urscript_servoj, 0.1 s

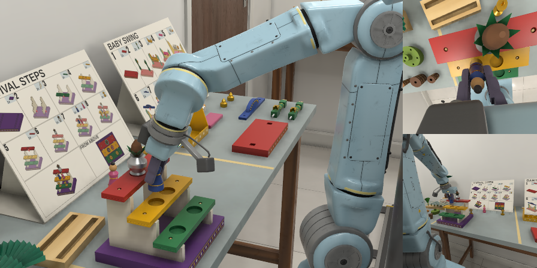R joints -23 -10 -1 125 -25 56 13, 382 101 163, 34 0 -94, -1 -100 0, 23. Torso joints 323. Camera -41 933 617, 34 -86 -37, -93 -37 0
servoj([-0.3980, -0.1821, -0.0166, 2.1747, -0.4405, 0.9713, 0.2335])
rq_move(174)
set_torso([0.323])

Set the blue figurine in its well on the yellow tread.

servoj([-0.3953, -0.1720, -0.0145, 2.2042, -0.4327, 0.9250, 0.2561])
rq_move(253)
